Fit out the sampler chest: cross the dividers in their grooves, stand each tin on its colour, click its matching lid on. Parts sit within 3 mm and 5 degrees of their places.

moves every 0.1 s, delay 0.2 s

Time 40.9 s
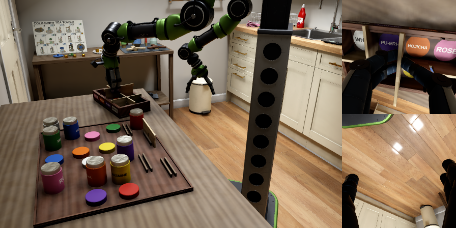C523 R540632650507599514407502536126t500425646i512574647m488574647e581522622 L438599561508599489444514582000t500509644i512493646m488493646e523521525

L502505499
L502511499
L502515500
L501515500
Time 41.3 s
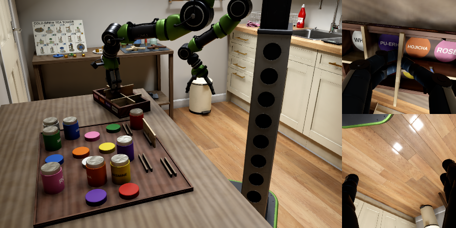C523 R540632650507599514407502536126t500425646i512574647m488574647e581522621 L438601561507599489444513582000t500509644i512493646m488493646e523521525

L501513500
L501509499
L501505499
hold
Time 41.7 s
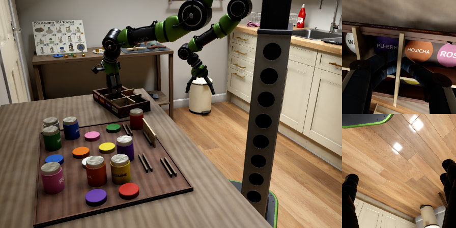C523 R540632650507599514407502536126t500425646i512574647m488574647e581522621 L438606561508599489444514582000t500509644i512493646m488493646e521521526

hold
L501500500
hold
Lt500476487i500524487m500523487
Lt500492496i500509496m500508496
L501499500t500501500i500499500m500499500
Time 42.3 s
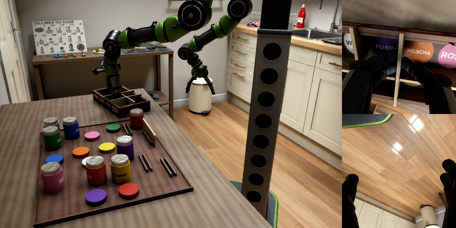C523 R540632650507599514407502536126t500425646i512574647m488574647e581522621 L438607561507599489444514582000t500509644i512493646m488493646e521521526

Lt500502500i500498500m500498500
L501497499t500502500i500497500m500497500
L501486499t500503500i500496500m500496500
L502473498t500507500i500492500m500492500
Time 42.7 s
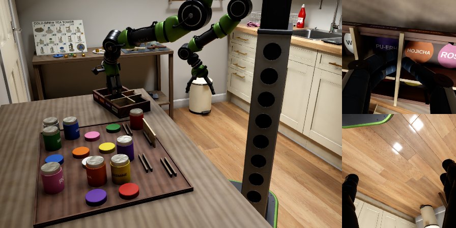C523 R540632650507599514407502536126t500425646i512574647m488574647e581522622 L438607561507599489444514582004t500512644i512491646m488491646e521521526

L504459491500498500500
L508453480500494500500t500504501
L513464461500488500500
L519481444500482500500
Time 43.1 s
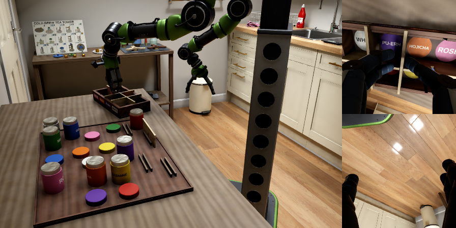C523 R540632650507599514407502536126t500425646i512574647m488574647e581522621 L439597559507599489443513581017t500518645i512484646m488484646e524521525

L524495432500478500500
L526499428500476500500
L527499428500475500500
L529500428499473500500
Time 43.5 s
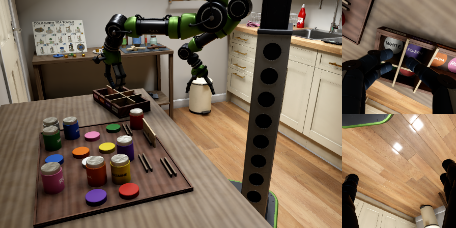C523 R540632649507599514407502536126t500425646i512574647m488574647e581522621 L445590541509599491427513567019t500519645i512483647m488483646e536522521

L531500429499472501500
L533500430499471501500
L535500431499470501500
L537500432499469500500
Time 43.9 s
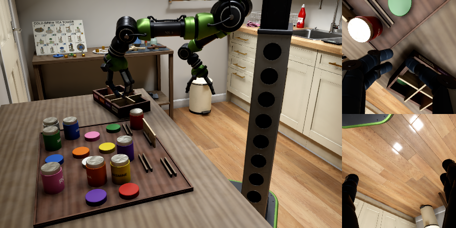C523 R540632649507599514407502536126t500425646i512574647m488574647e580522622 L456590513511599496408512537019t500519645i512482647m488483646e550521523

L540501433499468500500
L543502435499468500500
L544504440499468500500
L543506446499469500500
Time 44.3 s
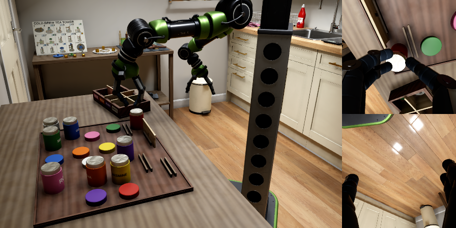C523 R540632649507599514407502536126t500425646i512574647m488574647e580522622 L467590493511599500401511506019t500519645i512482647m488483646e554520528

L536508457499475500500
L528509470499482500500
L516507483499490499500
hold
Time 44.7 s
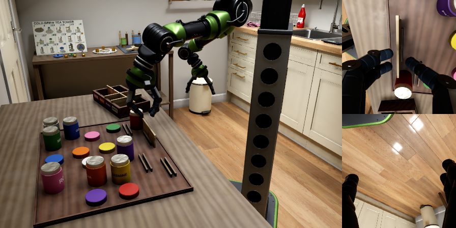C523 R540632649507599514407502536126t500425646i512574647m488574647e580522622 L481593474510599504405511470019t500519645i512482647m488483646e553520537

hold
L501500499
hold
L501502500
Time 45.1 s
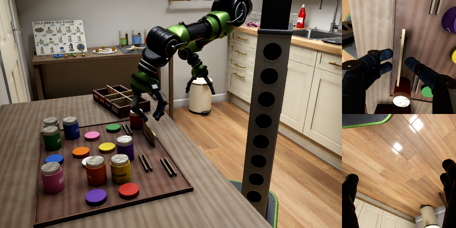C523 R540632649507599514407502536126t500425646i512574647m488574647e580522622 L483594473511599504407512466019t500519645i512482647m488483646e552520537

L501510500
L501519499
L501526499
L501529499500499501500
L500525500
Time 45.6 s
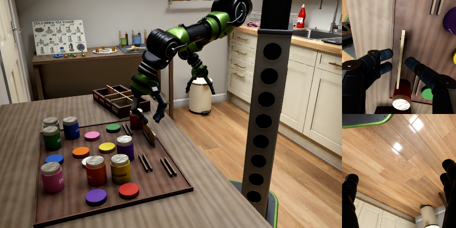C523 R540632649507599514407502536126t500425646i512574647m488574647e580522622 L483598472511599504406512467019t500519645i512482647m488483646e552520536

L500518500
L500510500
L501504500
hold
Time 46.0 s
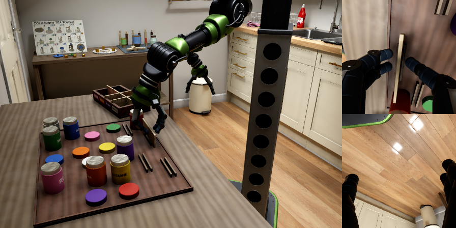C523 R540632649507599514407502536126t500425646i512574647m488574647e580522622 L483605472510599504407511466019t500519645i512482647m488483646e550520535

hold
Lt500496500i500504500m500503500
Lt500495500i500505500m500504500
Lt500495500m500504500
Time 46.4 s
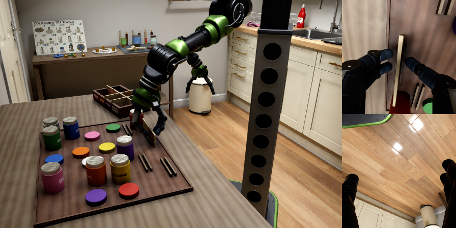C523 R540632649507599514407502536126t500425646i512574647m488574647e580522622 L483606472510599504407511466019t500519645i512483647m488483646e550520535

Lt500495500i500505500m500504500
Lt500495500i500505500m500504500
Lt500495500i500505500m500504500
Lt500495500i500505500m500504500
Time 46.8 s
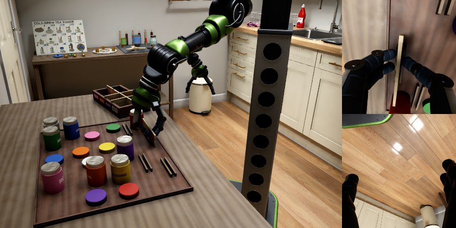C523 R540632649507599514407502536126t500425646i512574647m488574647e580522622 L483606472510599504407511466008t500513646i512488647m488487646e550520535

Lt500500499i500501500m500505500
Lt500493496i500506497m500505498
Lt500479488i500517491m500515492
Lt500467478i500526485m500524486
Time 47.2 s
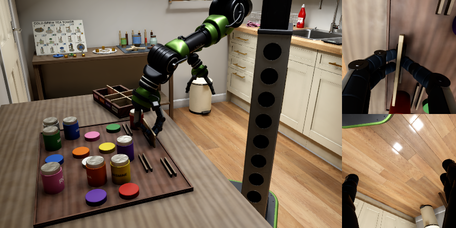C523 R540632649507599514407502536126t500425646i512574647m488574647e580522622 L483606472510599504407511466004t500511646i512490647m488490647e550520535

Lt500465475i500528483m500527484
L501497500t500466476
L501486500t500467477i500529483
L500472500
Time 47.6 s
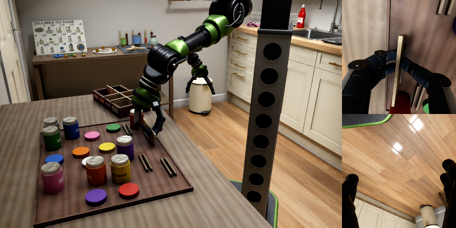C523 R540632649507599514407502536126t500425646i512574647m488574647e580522622 L483606472510599504407511466000t500508644i512492646m488491646e550520535

L499453500500501500500
L496440501500502500500
L486438506500506500500
L474446512500510500500
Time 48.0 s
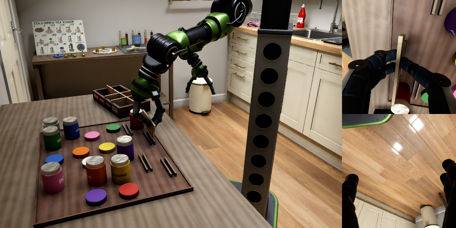C523 R540632649507599514407502536126t500425646i512574647m488574647e580522622 L482593472510599503406511467000t500508644i512492646m488491646e553520537

L456464521500517500500
L444482530500522500500
L438495540501526500500
L439500548501526500500
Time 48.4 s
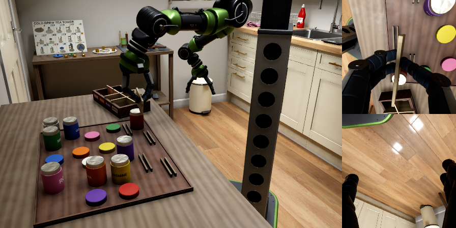C523 R541632650507599514407502536126t500425646i512574647m488574647e580522622 L470578479511599501402511483000t500508644i512492646m488491646e551521531

L443501554501526500500
L448500559501525500500
L454500563501525501500t500468478m500527484
L459500566501524501500
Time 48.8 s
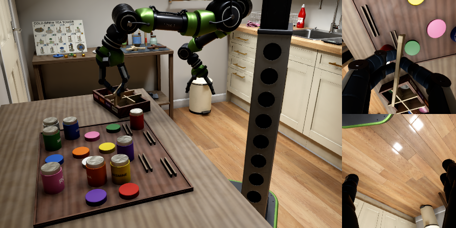C523 R540632649507599514407502536126t500425646i512574647m488574647e580522622 L450579496512599498402512514000t500508644i512492646m488491646e543522522

L464500569501523501500
L468500571501523501500
L473500573501523500500
L478500575501522500500
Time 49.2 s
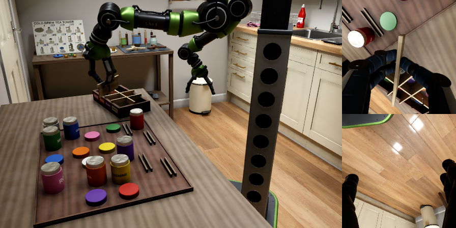C523 R540632649507599514407502536126t500425646i512574647m488574647e580522622 L438578516510599495408511537000t500508644i512492646m488491646e535522520

L483500577501522500500
L487500578501522501500
L492500578501522501500
L496503576501521500500
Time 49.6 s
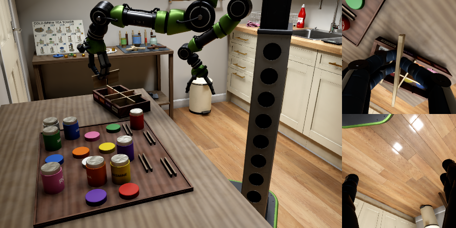C523 R540632649507599514407502536126t500425646i512574647m488574647e581522622 L429579545509599492423512563000t500508644i512492646m488491646e523521523

L500516568501518500500
L501530555502515500500
L502537535
L501534517501505500500
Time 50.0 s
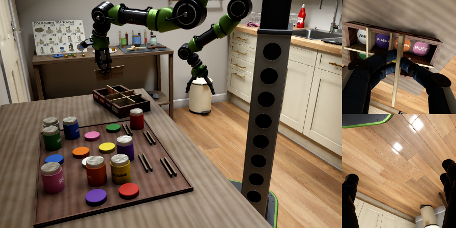C523 R540632650507599514407502536126t500425646i512574647m488574647e581522621 L428581567507599490438512577000t500508644i512492646m488491646e517520527

L501522505t500468479m500528483
L501511500
hold
hold
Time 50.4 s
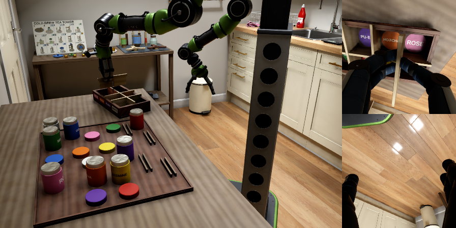C523 R540632650507599514407502536126t500425646i512574647m488574647e581522621 L429592574507599490443512581000t500508644i512492646m488491646e513519531

hold
L501500500
L500502500500500497500
L500504500500499494500
L499505500500499493500
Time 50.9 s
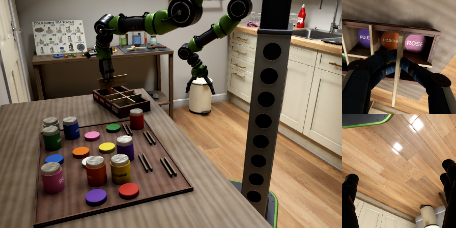C523 R540632650507599514407502536126t500425646i512574647m488574647e581522621 L429593574506599491443511581000t500508644i512492646m488491646e513519531

L500506499501499494500
L499506499502500496500
L500506498502500497500
L500506498502500497500
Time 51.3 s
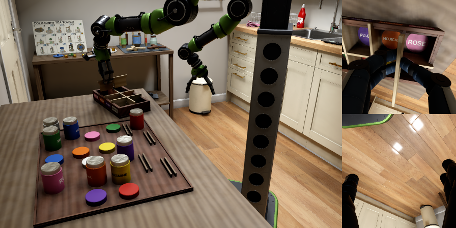C523 R540632650507599514407502536126t500425646i512574647m488574647e581522621 L428594574513599491443515581000t500508644i512492646m488491646e509517532

L500506499
L500506499501500499500
L500505499
L500502498
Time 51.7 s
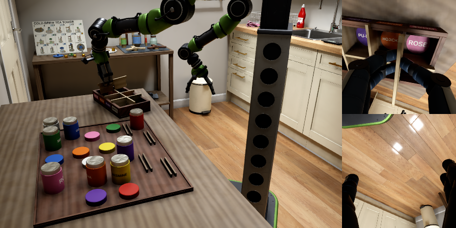C523 R540632649507599514407502536126t500425646i512574647m488574647e581522621 L428597574517598493444515581000t500508644i512492646m488491646e506517532

L499500498t500469480i500529482m500528482
hold
L500499499499500502500
L501499500498500504500
